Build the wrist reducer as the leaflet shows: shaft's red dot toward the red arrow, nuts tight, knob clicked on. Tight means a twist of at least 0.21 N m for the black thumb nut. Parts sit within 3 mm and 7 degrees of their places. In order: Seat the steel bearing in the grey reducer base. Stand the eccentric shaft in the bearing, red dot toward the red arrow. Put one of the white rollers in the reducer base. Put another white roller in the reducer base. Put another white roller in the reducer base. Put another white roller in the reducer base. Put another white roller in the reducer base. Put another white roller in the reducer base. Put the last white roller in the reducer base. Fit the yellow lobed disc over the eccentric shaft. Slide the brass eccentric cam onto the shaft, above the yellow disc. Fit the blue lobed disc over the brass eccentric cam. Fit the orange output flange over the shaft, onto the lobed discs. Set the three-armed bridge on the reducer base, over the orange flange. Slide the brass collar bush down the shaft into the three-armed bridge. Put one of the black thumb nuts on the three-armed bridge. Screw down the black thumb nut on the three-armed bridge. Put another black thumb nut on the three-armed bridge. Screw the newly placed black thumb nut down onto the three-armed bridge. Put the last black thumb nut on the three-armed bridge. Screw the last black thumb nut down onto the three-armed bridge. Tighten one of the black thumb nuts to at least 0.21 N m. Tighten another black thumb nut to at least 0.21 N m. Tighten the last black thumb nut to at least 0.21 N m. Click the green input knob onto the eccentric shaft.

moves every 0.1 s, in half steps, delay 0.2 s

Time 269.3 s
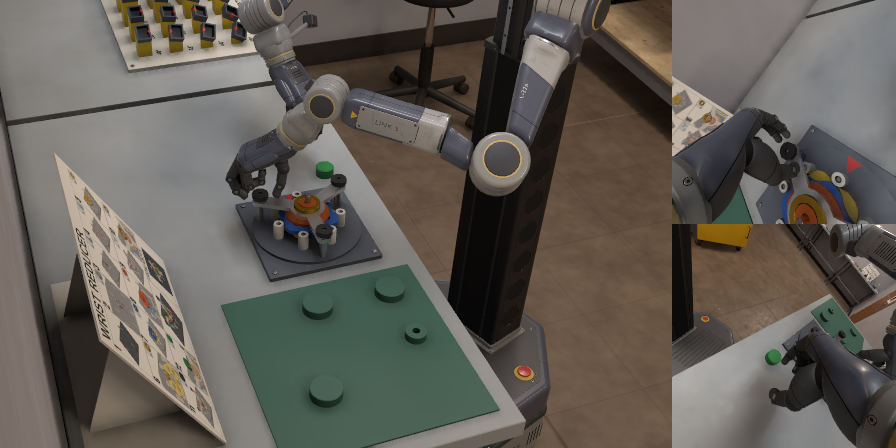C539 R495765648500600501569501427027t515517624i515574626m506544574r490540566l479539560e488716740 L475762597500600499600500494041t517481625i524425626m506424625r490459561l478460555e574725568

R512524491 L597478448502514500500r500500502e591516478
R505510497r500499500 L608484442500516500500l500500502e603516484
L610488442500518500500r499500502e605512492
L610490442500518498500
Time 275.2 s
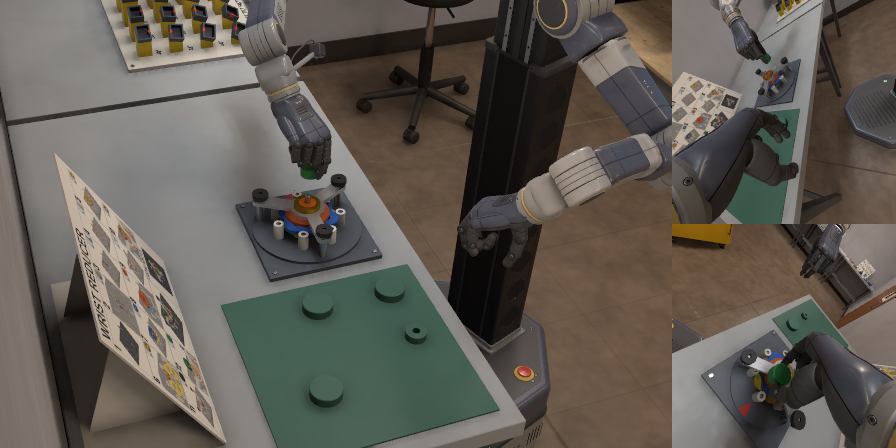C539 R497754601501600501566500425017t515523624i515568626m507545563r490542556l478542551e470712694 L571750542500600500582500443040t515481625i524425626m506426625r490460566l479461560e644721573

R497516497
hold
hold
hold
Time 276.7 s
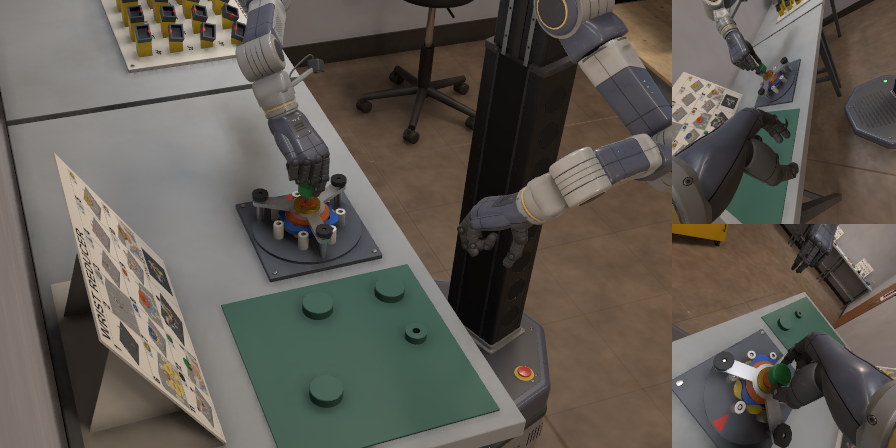C539 R496756593500600500566500425017t515523624i515568626m507545563r490543556l478542551e471712687 L571750542500600500582500443040t515481625i524425626m506426625r490460566l479461560e644721573

hold
R500500502502500500500
R500502502502500498500
R500504502502500498500
R500508502
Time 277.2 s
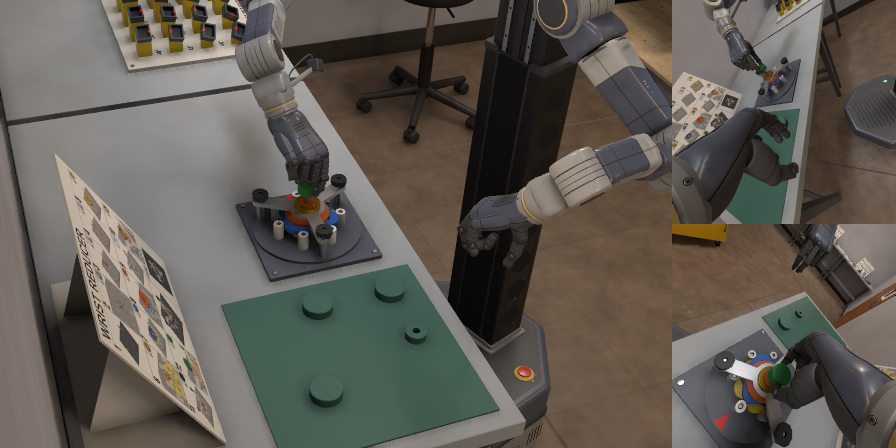C539 R496756593501600501566500425017t515523624i515568626m507545563r490543556l478542551e471712687 L571750542500600500582500443040t515481625i524425626m506426625r490460566l479461560e644721573

R500508502
R501508504e498498500
R501508504
R500510502
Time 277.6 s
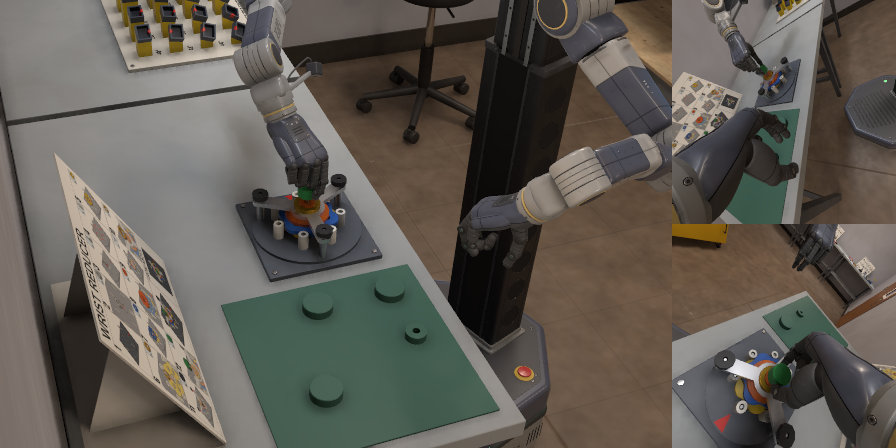C539 R496758593502600502566500425017t515523624i515568626m507545563r490543556l478542551e471712686 L571750542500600500582500443040t515481625i524425626m506426625r490460566l479461560e644721573

R500512502
R501510504
R501506504
hold
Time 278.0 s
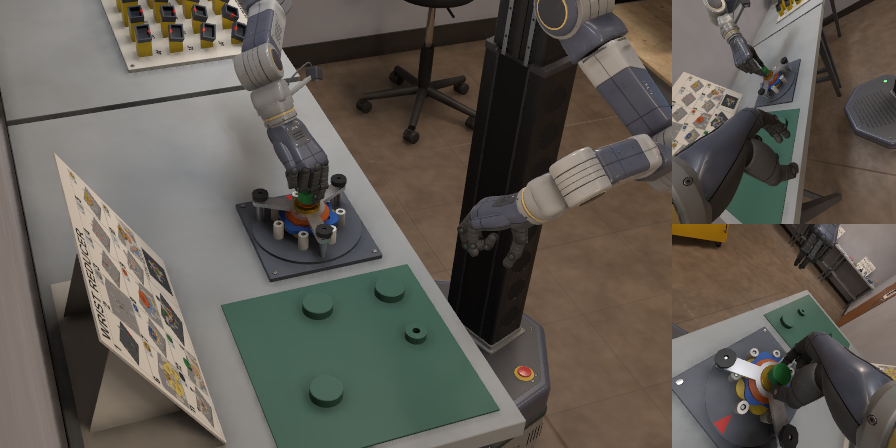C539 R496760593502600502566500425017t515524624i515568626m507545563r490543556l478542551e471713686 L571750542500600500582500443040t515481625i524425626m506426625r490460566l479461560e644722573

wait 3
R501502504
R501504504
hold
hold
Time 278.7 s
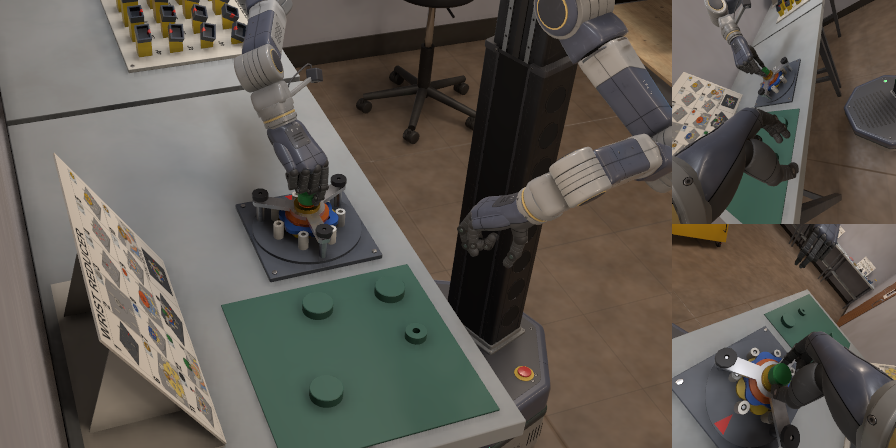C539 R496761593502600502566500425017t515524624i515568626m507545563r490543556l478542551e472713686 L571750542500600500582500443040t515481625i524425626m506426625r490460566l479461560e644722573

R499504504t501510498i502489497
Rt500503499i500496499
R501504504t500499500i500501500
Rt500498500i500502500
Rt500497500i500503500
Rt500496500i500504500
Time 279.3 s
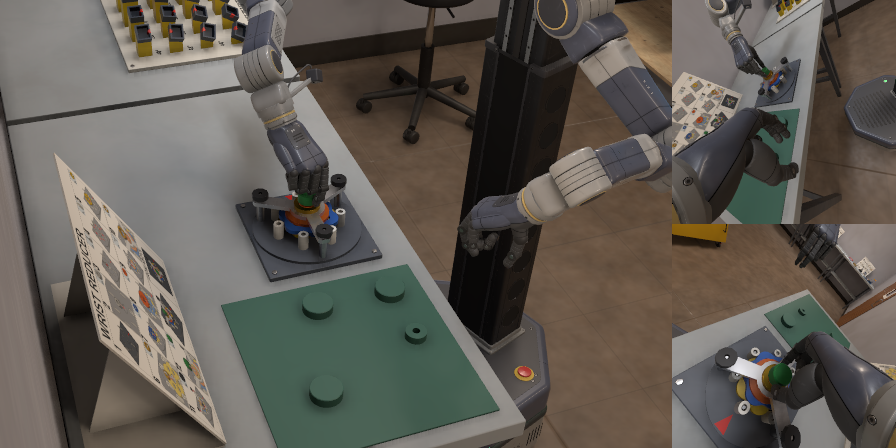C539 R496761593502600501566500425019t514523624i515569626m507545563r490543556l478542551e472713687 L571750542500600500582500443040t515481625i524425626m506426625r490460566l479461560e644722573

R500496502t500495500i500507500m500499505r500498504l500499502
R500490502t501497500m500500506r500499504l501498505
R499472504i500503500m500500506r500498507l500499504
R496454511500502500500m499500506
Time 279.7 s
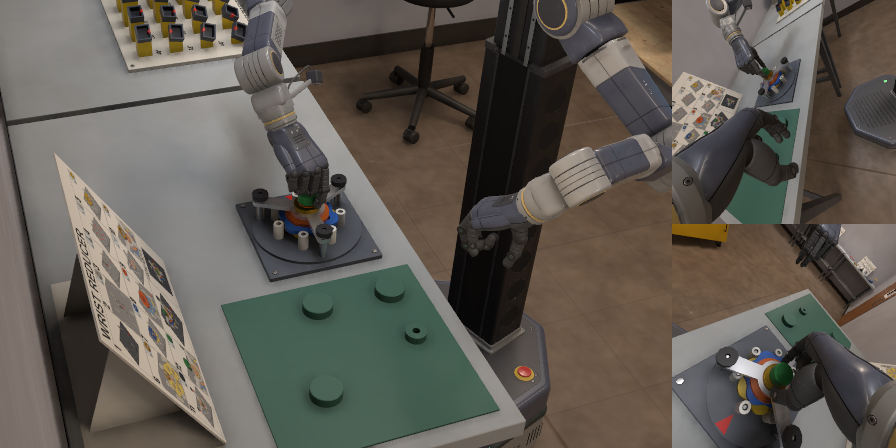C539 R496762593502600502566500425026t514519624i515574626m507544564r490542557l478541552e472714686 L571750542500600500582500443040t515481625i524425626m506426625r490460566l479461560e644722573

R483440536500504500500r500499505l500500502
R469436566500506500500r500500502e482478561
R458454591500510500500i500499500m500500501r500500502l501500502e488486588
R451474607500512500500m500500501e502500606
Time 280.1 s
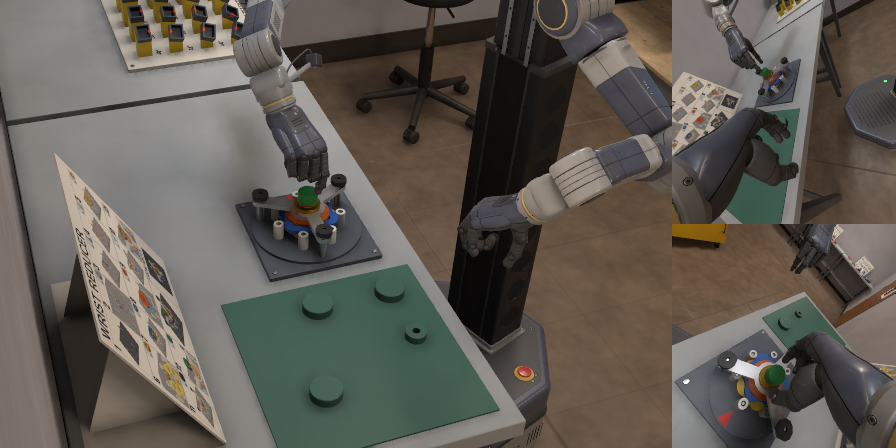C539 R495753596501600502565500424028t515517624i515577626m506544573r490540564l478540556e470711690 L571750542500600500582500443040t515481625i524425626m506426625r490460566l479461560e644722573

R450482611500514500500e515508609
R450484609500514500500l500499501e525506607
R450484609500514500500e534504601
R448484611500516500500e541500596
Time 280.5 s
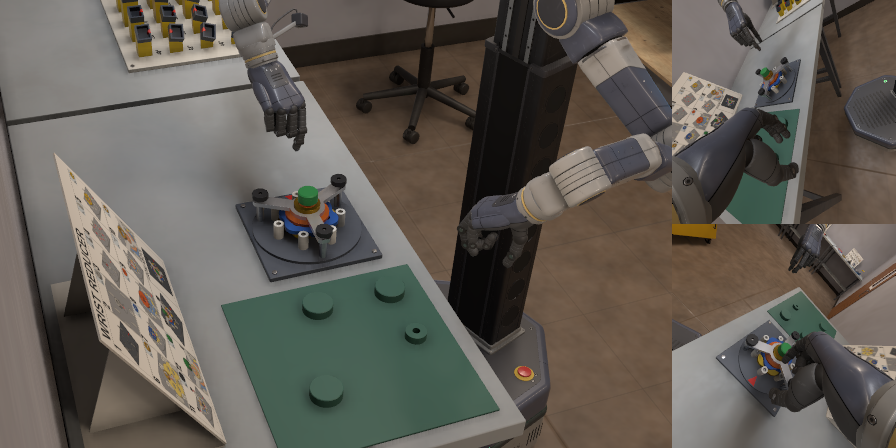C539 R485745618501600501557500418028t515517624i515577626m506544574r490540566l478540558e470710712 L571750542500600500582500443040t515481625i524425626m506426625r490460566l479461560e644722573

R448482611502516500500l501500501e546498588
R448482609502516502500e548496580
R448484609500514500500e550494571
R448484609500514500500e548492563
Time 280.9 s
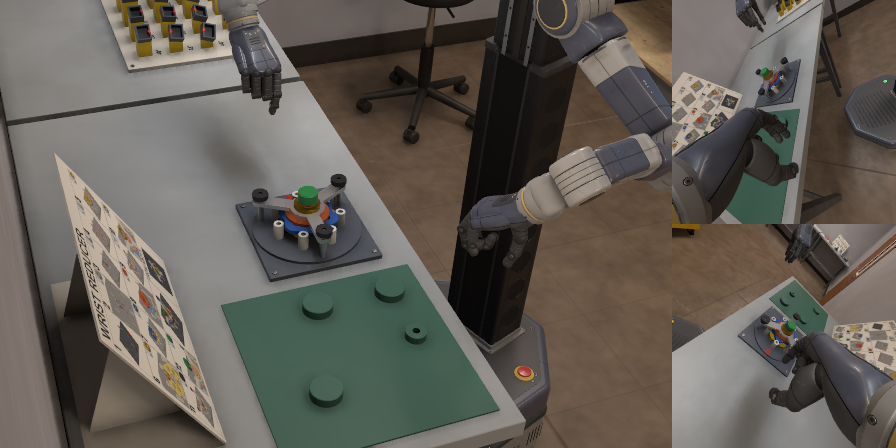C539 R473741642501600500547500412028t515517624i515577626m506544574r490540566l478539559e480710734 L571750542500600500582500443040t515481625i524425626m506426625r490460566l479461560e644721573

R451484605502512502500e542490550
R457488593502508500500e535490539
R469500566500506500500
R482514539
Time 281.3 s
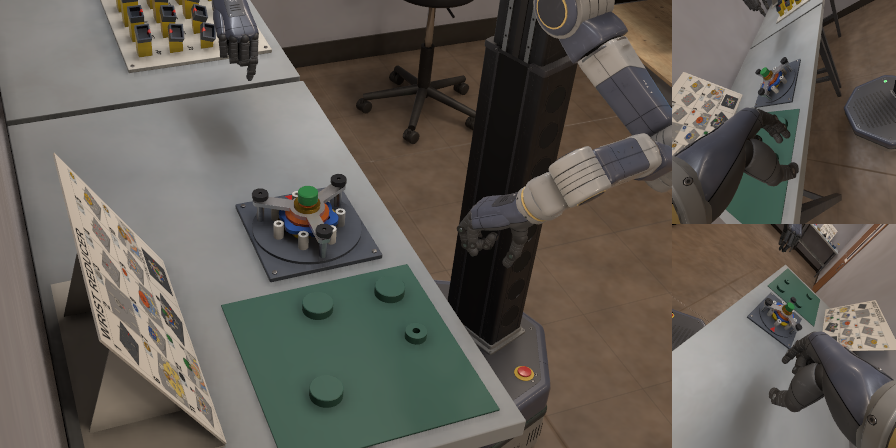C539 R462738666500600500537500407028t515517624i515577626m506544574r490540566l479539560e491709749 L571750542500600500582500443040t515481625i524425626m506426625r490460566l479461560e644722573

R493512516
hold
hold
hold
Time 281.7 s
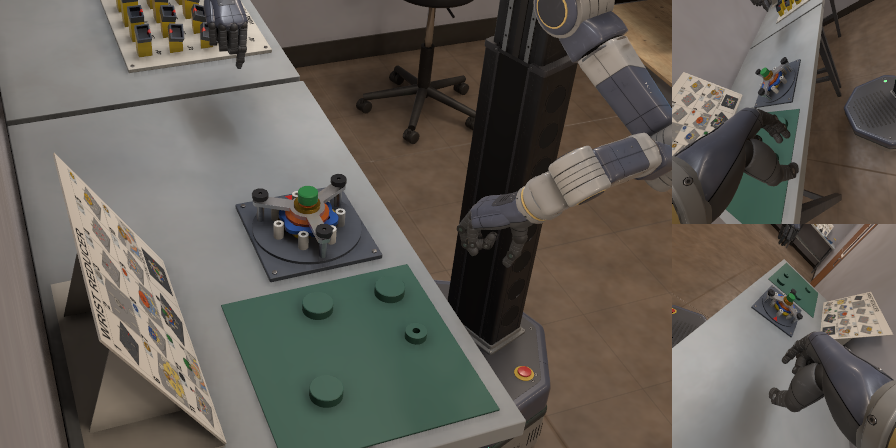C539 R458739676500600500535500406028t515517624i515577626m506544574r490540566l479539560e496710752 L571749542500600500582500443040t515481625i524425626m506426625r490460566l479461560e644721573

hold
hold
hold
R502500500
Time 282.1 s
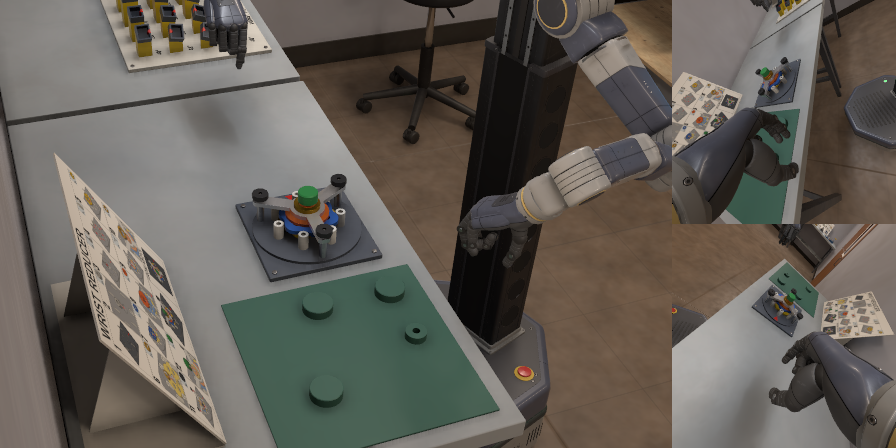C539 R458739676500600500535500406028t515517624i515577626m506544574r490540566l479539560e496709752 L571750542500600500582500443040t515481625i524425626m506426625r490460566l479461560e644721573

hold
hold
hold
hold
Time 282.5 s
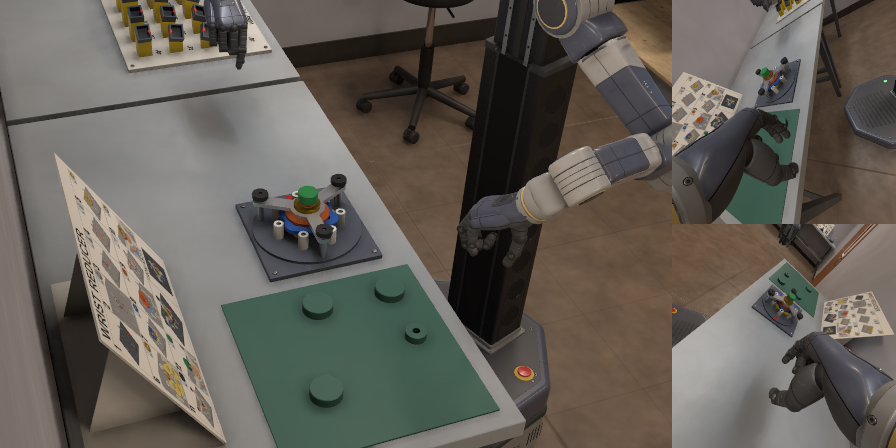C539 R458739676500600500535500406028t515517624i515577626m506544574r490540566l479539560e496710752 L571750542500600500582500443040t515481625i524425626m506426625r490460566l479461560e644721573

hold
hold
hold
hold
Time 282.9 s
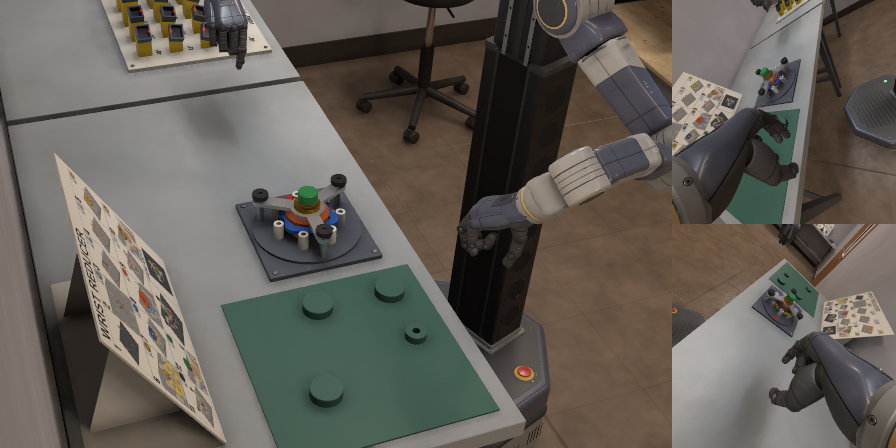C539 R458739676500600500535500406028t515517624i515577626m506544574r490540566l479539560e496710752 L571750542500600500582500443040t515481625i524425626m506426625r490460566l479461560e644721573

done
